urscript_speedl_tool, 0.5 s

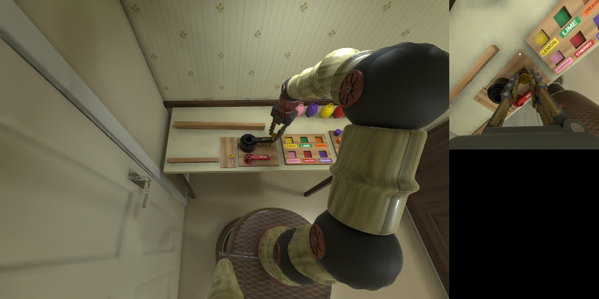R 240 737 467, 0 100 -1, 75 -1 -67, 23. Camera 866, 0 89 46, 100 0 0

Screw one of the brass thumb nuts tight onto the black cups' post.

speedl(in_tool([0.000, 0.000, 0.016, 0.01, 0.01, 0.00]), a=5)
rq_move(229)
